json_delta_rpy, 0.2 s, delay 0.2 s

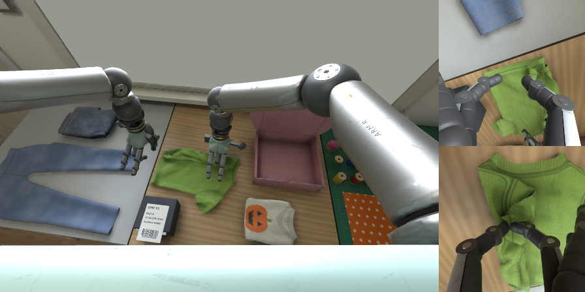R 520 1 33, -11 3 -99, -97 21 11, 0, tips 0 -12 143, 23 94 136, 0 5 143, -23 91 138. L 512 268 102, -4 3 -100, 84 -54 -5, 28, tips 0 24 145, 23 -103 129, 0 -22 147, -23 -95 135. Base. Head 0 57. Camera 126 2 749, 54 0 -84, 0 -100 0

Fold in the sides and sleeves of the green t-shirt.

{"right": {"position": {"x": -0.4, "y": 0.1, "z": 0.0}, "index": {"index_x": 0.0, "index_y": -4.9, "index_z": 3.0}, "middle": {"middle_x": 0.0, "middle_y": -1.0, "middle_z": -0.1}, "ring": {"ring_x": 0.0, "ring_y": -2.8, "ring_z": 1.4}}}
